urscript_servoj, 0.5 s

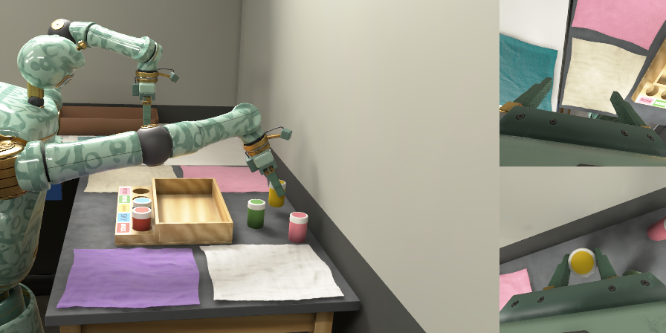R joints 121 -5 -96 35 -127 87 -157, 800 -37 72, 49 -5 -87, -11 -99 0, 43. L joints 17 135 19 116 164 -96 61, 456 325 170, 0 0 -100, 0 -100 0, 110. Torso joints 110. Base. Camera 417 -1481 585, 19 94 -29, 98 -18 6
servoj([2.1094, -0.0795, -1.6733, 0.6163, -2.2107, 1.5169, -2.7379]) # right
rq_move(155) # right
servoj([0.2954, 2.3516, 0.3298, 2.0206, 2.8622, -1.6760, 1.0576]) # left
rq_move(0) # left
set_torso([0.110])
set_base([0.000, 0.000, 0.0000])

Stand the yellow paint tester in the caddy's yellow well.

servoj([2.2297, 0.1389, -1.6434, 1.1461, -2.2944, 1.7127, -2.5343]) # right
rq_move(169) # right
servoj([0.2927, 2.3510, 0.3299, 2.0216, 2.8595, -1.6735, 1.0575]) # left
set_base([0.000, 0.000, 0.0003])
